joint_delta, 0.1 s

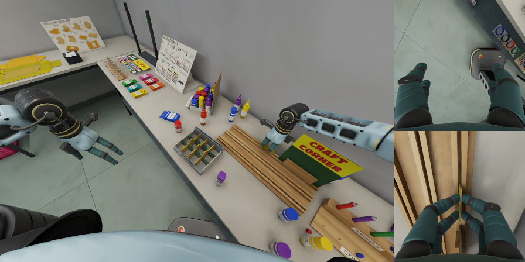R joints 91 48 -114 85 -87 67 -102, 517 -282 48, 0 0 -100, 75 -67 0, 0, tips 19 -4 131, 19 10 131, -19 9 131, -19 -5 131. L joints 87 107 -85 135 -88 91 -62, 299 388 181, 0 0 -100, 0 -100 0, 112, tips 19 66 131, 19 -66 131, -19 -66 131, -19 66 131. Torso joints 664. Base. Camera 128 12 598, 62 9 -78, 15 -99 0

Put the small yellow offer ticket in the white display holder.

R503501501502501503501500t500513493i500481490m500481490r500520489 B500500500
